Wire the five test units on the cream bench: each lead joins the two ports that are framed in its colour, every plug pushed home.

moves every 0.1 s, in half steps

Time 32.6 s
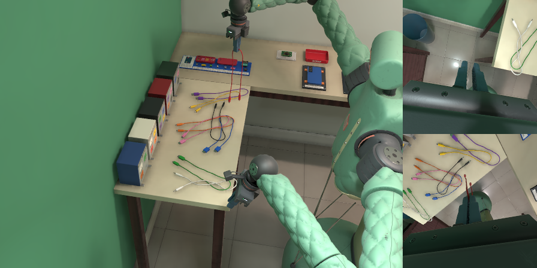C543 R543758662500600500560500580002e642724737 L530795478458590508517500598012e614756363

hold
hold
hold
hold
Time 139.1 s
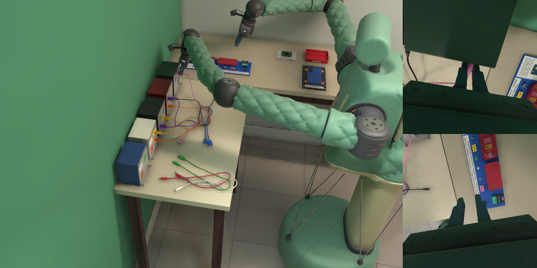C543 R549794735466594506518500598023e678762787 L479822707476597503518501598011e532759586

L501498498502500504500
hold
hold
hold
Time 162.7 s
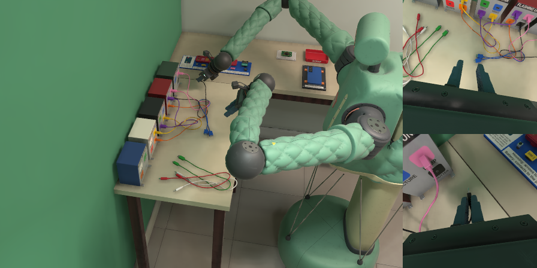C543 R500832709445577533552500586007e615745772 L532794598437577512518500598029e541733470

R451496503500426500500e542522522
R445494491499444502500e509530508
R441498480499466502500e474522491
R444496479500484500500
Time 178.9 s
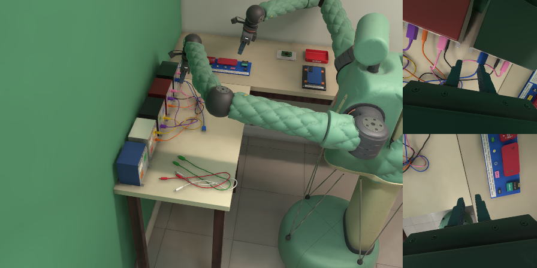C543 R553794717474597504518500598023e669752786 L480816686474597501504500600032e525750560

L553518393498434499500
L556520390498430499500
L556520390498430499500
L556520390500430500500
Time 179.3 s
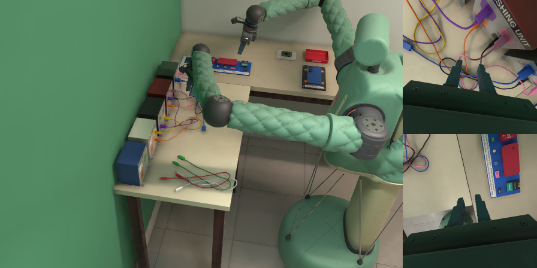C543 R553794717474597504518500598023e670752787 L491820664476597490458500591032e523749544

L556520390500432500500
L554520392498432499500
L554520392500432497500
L552520398500434497500
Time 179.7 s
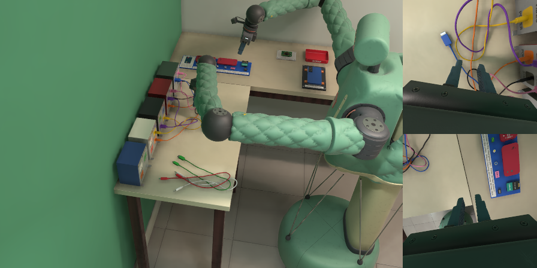C543 R553794717474596504518500598023e670752787 L502825642484597480421499561032e522750526

L543516411498446499500e502512442
L534512435498464499500
L521506460498482499500
L511504481
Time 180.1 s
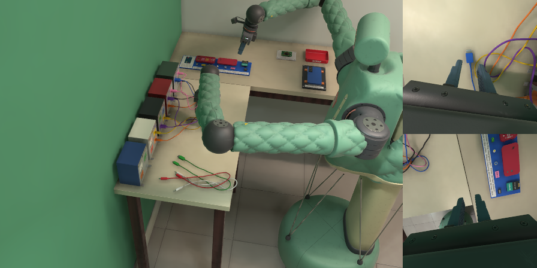C543 R553794717474596504518500598023e670752787 L510828626492597476405500531032e523751515

L505498494500498500500
hold
hold
L500506497500490500494
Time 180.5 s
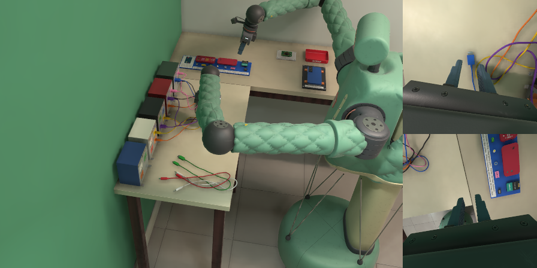C543 R553794717474597504518500598023e670752787 L510828625492597475405500530032e523752514

L497514497500480500500
L497524497500472500500
L498526496500468500500
L498530496500470500500
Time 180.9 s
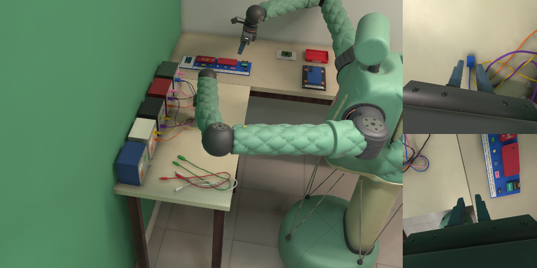C543 R553794717474597504518500598023e670751787 L509833625497597474401500512026e522755515

L500530497502474501500
L501532498
L501530498
L501518498500500500500
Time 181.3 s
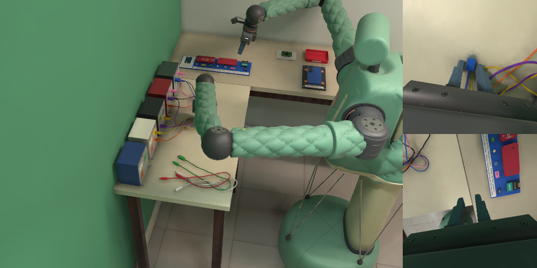C543 R553794717474597504518500598023e670751787 L509839624500597474400500500026e522760515

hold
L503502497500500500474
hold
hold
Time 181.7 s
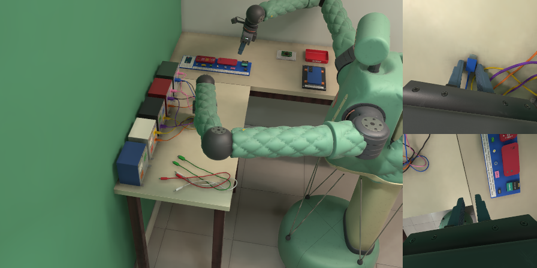C543 R553794717474597504518500598023e670751787 L509841624499597474400499500019e522760516

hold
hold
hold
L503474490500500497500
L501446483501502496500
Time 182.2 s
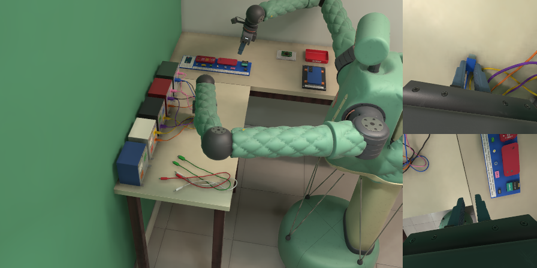C543 R553794717474597504518500598023e670751787 L509840624499597474400499500017e522759515

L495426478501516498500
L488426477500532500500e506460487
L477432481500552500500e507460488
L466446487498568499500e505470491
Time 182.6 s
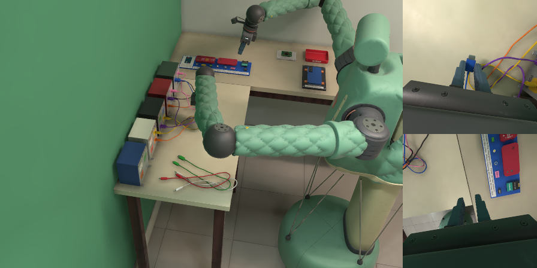C543 R553794717474596504518500598023e670752787 L506825620495597475402501522019e524751510

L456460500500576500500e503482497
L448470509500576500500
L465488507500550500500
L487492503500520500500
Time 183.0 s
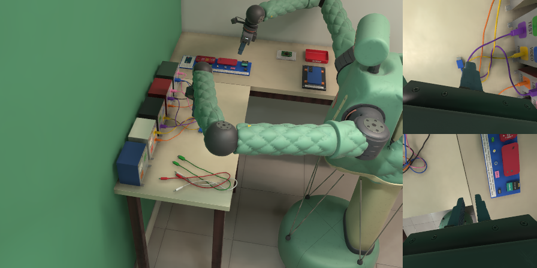C543 R553794717474597504518500598023e670752787 L498820621485597479422501563000e525747508

hold
hold
L515502492502488501526
L531510484500476503500
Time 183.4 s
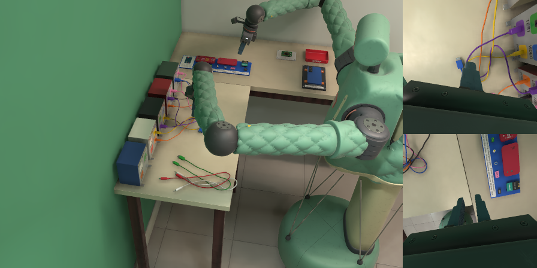C543 R553794717474597504518500598023e670752787 L498820621485597480423501564000e525747508

L541516479500468503500
L545518480500464503500
L541524479500462500500
L534532484500464500500
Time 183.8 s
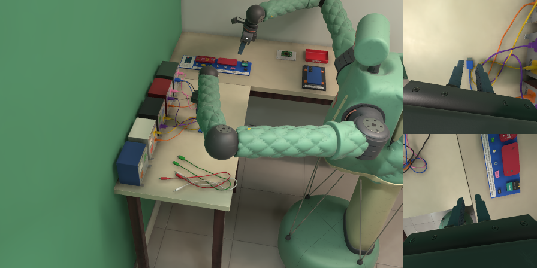C543 R553794717474597504518500598023e670752787 L505823617487596477411499546026e525750506

L516542490500468500500
L501550496500474500500
L485544503501486498500
L478530505
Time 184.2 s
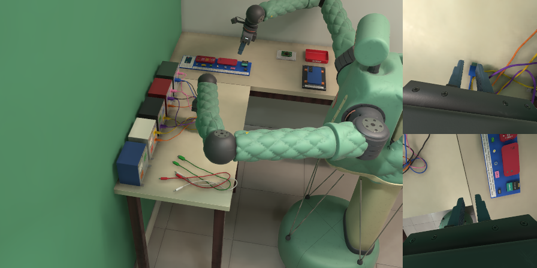C543 R553794717474597504518500598023e670752787 L507834616493597475403500525026e524756507

L485512503
hold
hold
L501496498
